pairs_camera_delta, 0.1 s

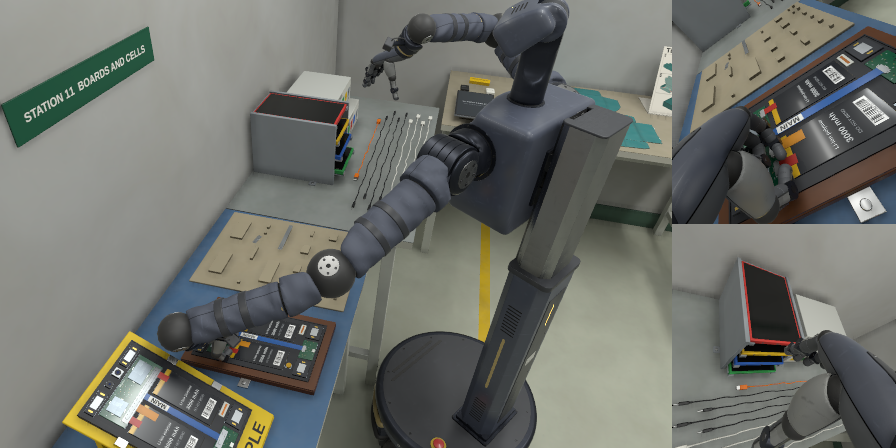R 130 -390 1468, -5 79 61, -67 -48 57, 96, tips 15 -12 123, 21 106 124, 4 106 125, -13 107 122, -28 104 102. L -238 289 1153, 11 77 63, -25 63 -73, 0, tips 18 -35 106, 19 -56 108, 7 -43 67, -10 -41 60, -21 -40 54. Base. Camera 957, 5 -79 -61

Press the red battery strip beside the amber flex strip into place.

R: position x=+0 y=+0 z=+0 | L: position x=+0 y=-1 z=+0 thumb thumb_x=+0 thumb_y=-3 thumb_z=-1 index index_x=+0 index_y=+4 index_z=-2 middle middle_x=+0 middle_y=+0 middle_z=+0 ring ring_x=+0 ring_y=+0 ring_z=+0 little little_x=+0 little_y=+0 little_z=+0 | base forward=+0 left=+0 turn_left=+0.0
